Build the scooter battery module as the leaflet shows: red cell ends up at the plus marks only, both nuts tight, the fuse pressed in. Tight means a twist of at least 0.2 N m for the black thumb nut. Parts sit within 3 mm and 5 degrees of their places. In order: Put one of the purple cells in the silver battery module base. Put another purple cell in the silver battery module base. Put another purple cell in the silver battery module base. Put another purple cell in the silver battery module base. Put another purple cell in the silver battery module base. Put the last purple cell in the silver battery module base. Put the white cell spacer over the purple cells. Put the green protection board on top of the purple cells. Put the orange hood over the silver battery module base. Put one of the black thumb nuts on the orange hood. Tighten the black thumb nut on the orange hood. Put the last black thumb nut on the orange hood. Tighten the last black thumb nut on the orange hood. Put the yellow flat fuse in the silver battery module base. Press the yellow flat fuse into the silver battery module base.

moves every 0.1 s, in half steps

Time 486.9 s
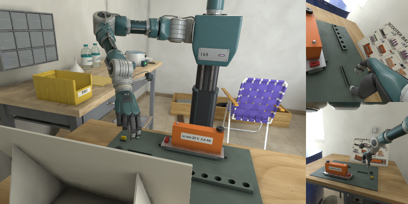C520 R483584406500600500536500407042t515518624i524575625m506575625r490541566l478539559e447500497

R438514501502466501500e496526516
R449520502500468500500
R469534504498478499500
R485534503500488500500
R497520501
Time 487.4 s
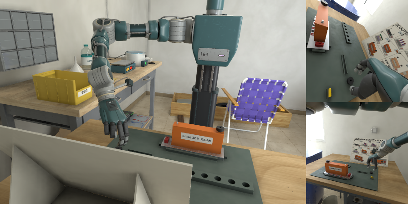C520 R473591406500600500553500415042t515518624i524575625m506575625r490541566l478539559e447506498

R502504501499498502500
hold
hold
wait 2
R506498501
R507498499
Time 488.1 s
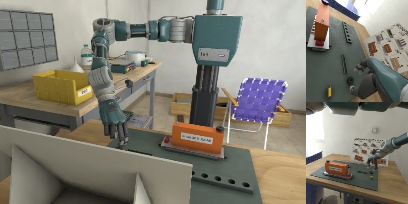C520 R473592406500600500553500415042t515518624i524575625m506575625r490541566l478539559e447507497

hold
hold
hold
R503516504e500520500
R501532503e501526498
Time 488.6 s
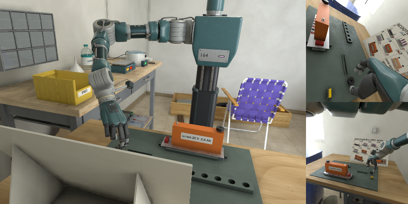C520 R473594406500600500554500416042t515518624i524575625m506575625r490541566l478539559e447508497

R501538503e502524492
R503526499e503514490
R504518502e502506492
Re501504498
hold
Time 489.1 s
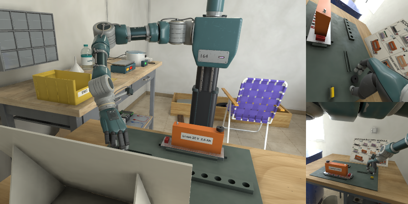C520 R473599406500600500554500416042t515518624i524575625m506575625r490541566l478539559e448511495

hold
Rt500503500i500497500m500497500
Rt500505500i500495500m500495500
hold
Rt500504500i500495500m500495500
Rt500504500i500495500m500495500
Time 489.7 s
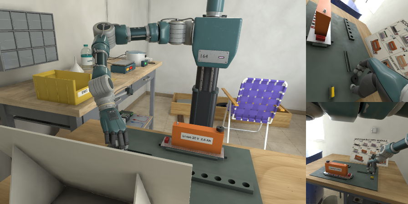C520 R473599406500600500554500416033t515522624i524570625m506570625r490541566l478539559e448511496

Rt500504500i500495500m500495500
Rt500504500i500495500m500495500
Rt500504500i500495500m500495500
Rt500505500i500495500m500495500
Rt501500500i500495500m500495500
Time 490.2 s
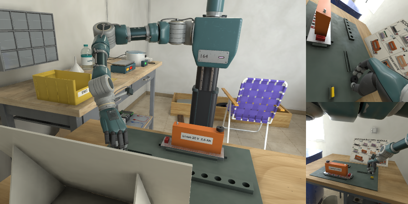C520 R473599406500600500553500416020t515527625i524563626m506562626r490541566l478539559e448511496

Rt500504499i499498499m500499499
Rt501511497i499496498m500497498r500500498l500500498
Rt501518495i498495498m500495497r500500497l501500497
Ri499494498m500494497
Ri498492498m500492497r500500497l501501498
